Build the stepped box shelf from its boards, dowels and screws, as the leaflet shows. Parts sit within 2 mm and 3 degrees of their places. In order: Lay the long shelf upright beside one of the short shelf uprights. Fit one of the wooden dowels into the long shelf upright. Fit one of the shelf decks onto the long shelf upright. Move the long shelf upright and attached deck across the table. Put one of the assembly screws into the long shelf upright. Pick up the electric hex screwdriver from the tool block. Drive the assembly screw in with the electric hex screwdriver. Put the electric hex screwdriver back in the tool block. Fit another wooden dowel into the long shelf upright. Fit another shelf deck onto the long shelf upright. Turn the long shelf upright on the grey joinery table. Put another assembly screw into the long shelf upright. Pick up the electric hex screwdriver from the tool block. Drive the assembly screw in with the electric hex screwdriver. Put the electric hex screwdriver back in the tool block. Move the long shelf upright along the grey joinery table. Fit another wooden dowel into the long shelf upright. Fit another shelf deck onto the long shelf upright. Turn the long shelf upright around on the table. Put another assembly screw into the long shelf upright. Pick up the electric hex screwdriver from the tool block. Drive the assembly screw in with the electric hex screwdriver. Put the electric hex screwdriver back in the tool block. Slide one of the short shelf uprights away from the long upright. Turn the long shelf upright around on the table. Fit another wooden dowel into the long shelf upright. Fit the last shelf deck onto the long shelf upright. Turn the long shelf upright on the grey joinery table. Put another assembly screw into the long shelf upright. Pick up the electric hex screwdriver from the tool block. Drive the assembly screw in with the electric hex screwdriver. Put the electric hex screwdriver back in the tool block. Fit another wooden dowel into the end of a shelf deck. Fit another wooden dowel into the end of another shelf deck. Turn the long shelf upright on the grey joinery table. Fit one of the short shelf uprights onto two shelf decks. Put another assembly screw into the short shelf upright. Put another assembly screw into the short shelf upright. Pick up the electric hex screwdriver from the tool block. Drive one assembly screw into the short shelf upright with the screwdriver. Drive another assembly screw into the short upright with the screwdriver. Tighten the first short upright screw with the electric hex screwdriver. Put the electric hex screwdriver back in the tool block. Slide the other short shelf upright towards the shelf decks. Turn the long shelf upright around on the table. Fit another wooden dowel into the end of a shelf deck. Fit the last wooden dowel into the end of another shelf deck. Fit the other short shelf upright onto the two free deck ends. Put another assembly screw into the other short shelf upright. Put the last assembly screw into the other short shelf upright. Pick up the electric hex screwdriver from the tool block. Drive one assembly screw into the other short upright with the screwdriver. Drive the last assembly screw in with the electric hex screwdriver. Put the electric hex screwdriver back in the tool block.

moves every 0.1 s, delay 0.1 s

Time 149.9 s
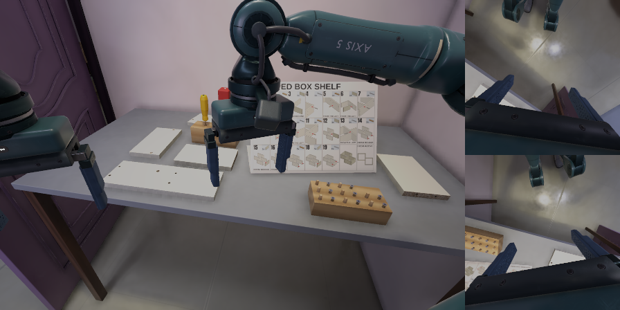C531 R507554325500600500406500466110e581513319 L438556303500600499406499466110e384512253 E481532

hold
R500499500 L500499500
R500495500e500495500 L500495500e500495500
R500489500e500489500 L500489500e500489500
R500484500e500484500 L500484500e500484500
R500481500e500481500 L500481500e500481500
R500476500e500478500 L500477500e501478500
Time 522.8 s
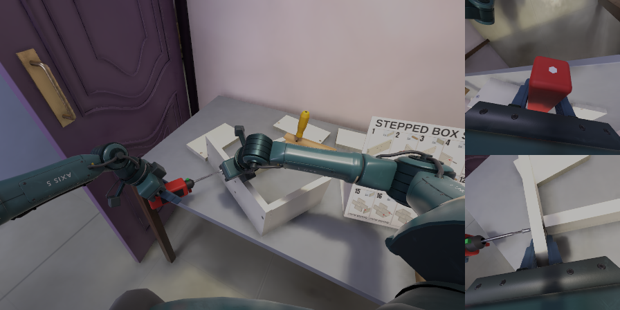C541 R499622367473585546586500550018e585573317 L459627349549586517449512585042e402558274 E478542

L506498503
hold
L507499503
L507499504
hold
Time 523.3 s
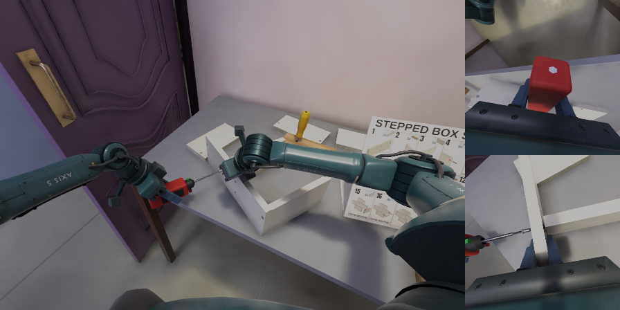C541 R499622368473585546587500550018e585573317 L459627349549586517449512585042e402558274 E478542

R493500495
R493500495
hold
hold
L505498502
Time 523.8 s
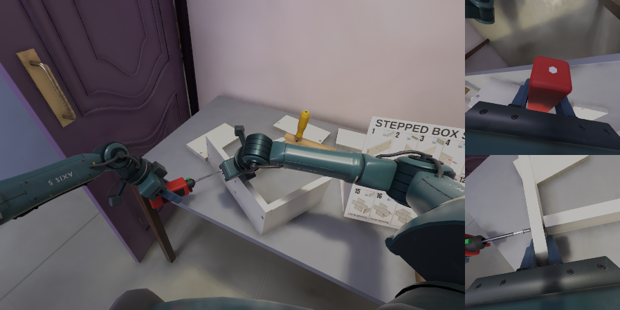C541 R499622368473585546587500550018e585573317 L459627349549585517449512585042e403558274 E478542

R496500497500498500500 L502499500
R498500498500499500500 L498499499
L495499497
R500500499 L492500496
L489500495
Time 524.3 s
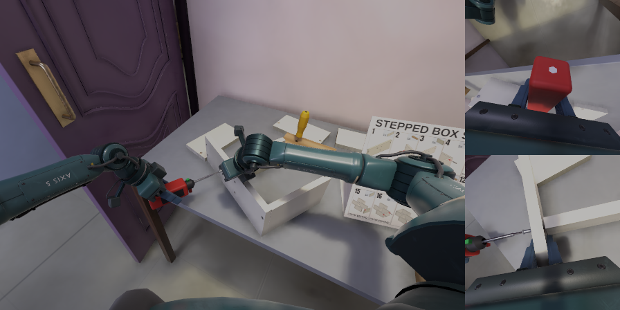C541 R498622367473585546586500551018e585573317 L459627348549585517449512585042e402558273 E478542

L488500495
L494499497
hold
hold
hold
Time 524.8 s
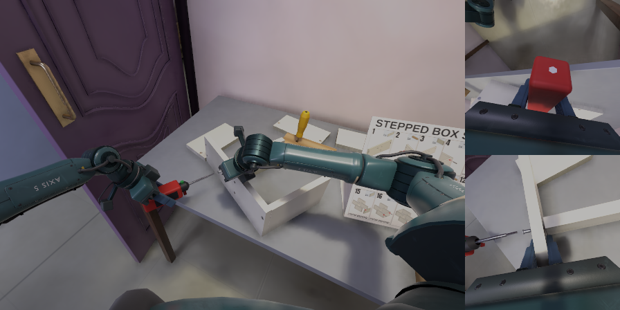C541 R498622367472585546586500551018e585573317 L455627346549585518449511585042e399558271 E478542

hold
hold
hold
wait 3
L502500499
L503500499
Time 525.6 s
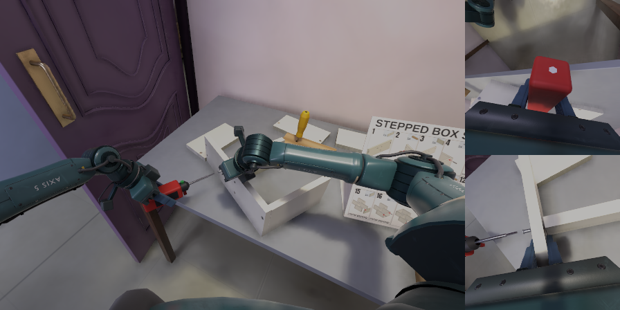C541 R498622367473585546586500551018e585573317 L455627346549585518449511585042e399558271 E478542

hold
hold
hold
hold
hold
hold
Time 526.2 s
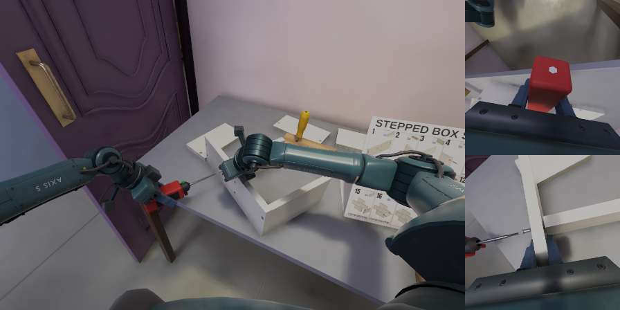C541 R498622367473585546586500551018e585573317 L456627346549585518449511585042e399558271 E478542

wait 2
L503498502
L505498504
L504498503
L502499502
L502499501
L503499501
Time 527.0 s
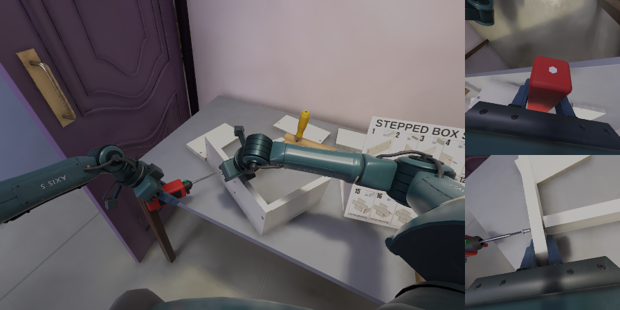C541 R498622367473585546586500551018e585573317 L457627347549586518449511585042e400558272 E478542

L502499501
L502499501
L502499501
R500500500 L503499502
hold
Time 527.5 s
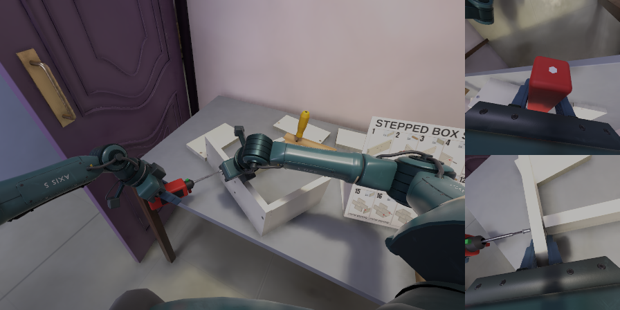C541 R498622367473585546586500551018e585573317 L459627348549585518449511585042e401558273 E478542

R498500499500499500500 L502499501
R497500498 L502499501
R496500498500498500500
R496500497 L503499502
R495500497
R495500497499497501500
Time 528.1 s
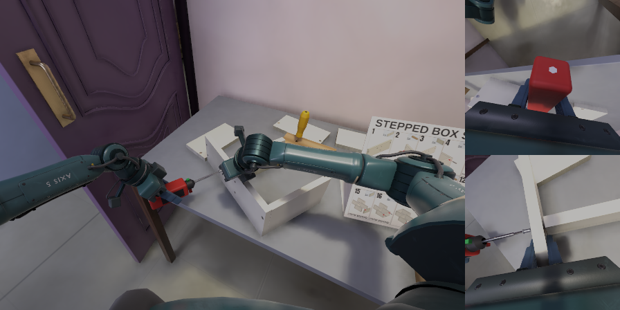C541 R498622367473585546586500551018e585573317 L459627348549585517449512585042e402558274 E478542

hold
hold
hold
hold
L503499502
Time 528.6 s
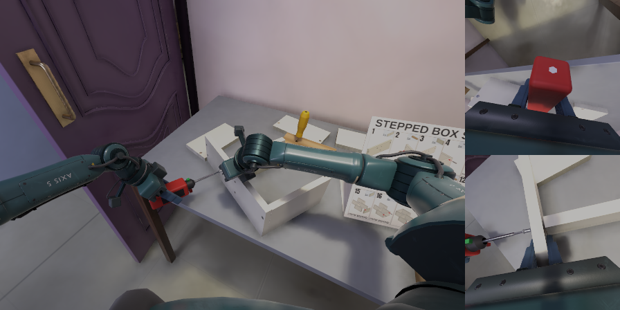C541 R498622367473585546586500551018e585573317 L459627348549585517449512585042e402558274 E478542

hold
L503499502
L504499502
hold
R494500496
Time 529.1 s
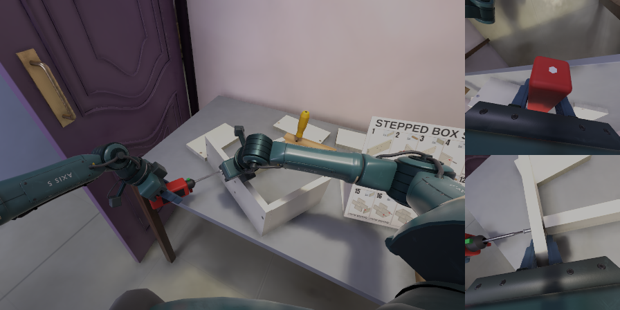C541 R498622367473585546586500551018e585573317 L459627349549585517449512585042e402558274 E478542

L504499503
hold
L505499503
hold
L505499503
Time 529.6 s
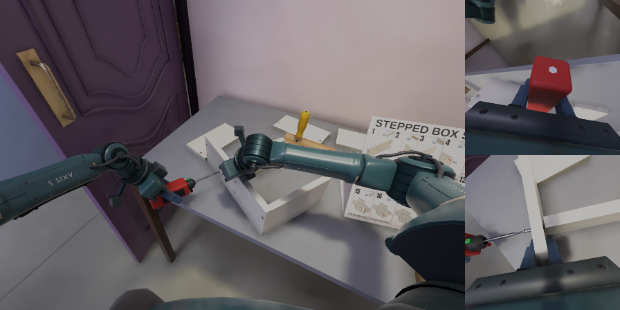C541 R498622367473585546586500551018e585573317 L459627349549585517449513585042e403558274 E478542

L505498503
hold
hold
hold
L504499503
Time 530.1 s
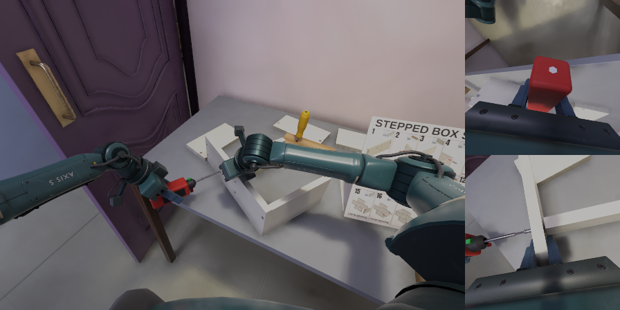C541 R498622367473585546586500551018e585573317 L460627349549586516449513585042e403558274 E478542

hold
hold
hold
L504499503
hold
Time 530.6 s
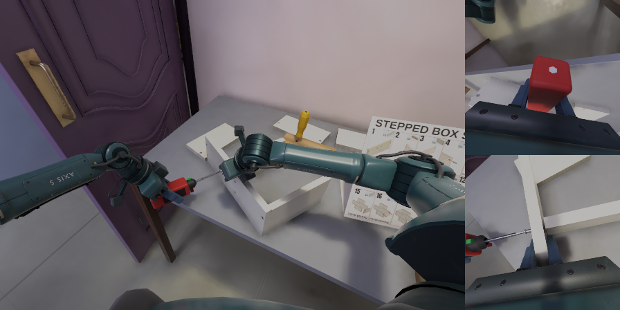C541 R498622367473585546586500551018e585573317 L460627349549585516449513585042e403558274 E478542

hold
L504499503
hold
L504499503
hold
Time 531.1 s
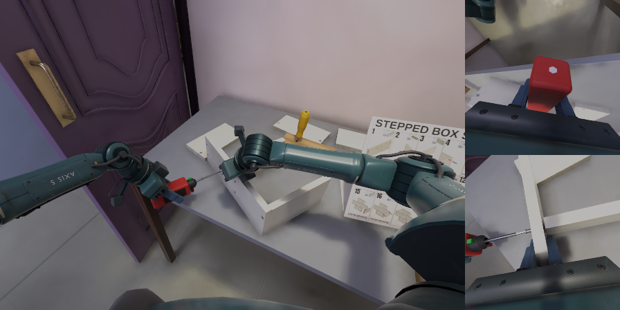C541 R498622367473585546586500551018e585573317 L460627349549585516449513585042e403558275 E478542

L505498503
hold
hold
L505499504
hold
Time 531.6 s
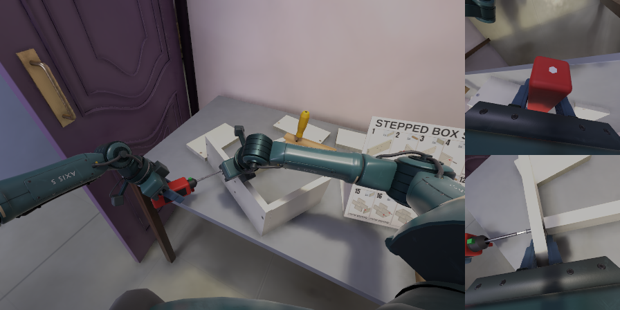C541 R498622367473585546586500550018e585573317 L461627349549586516449513585042e403558275 E478542

hold
hold
L505498503
hold
L505499504
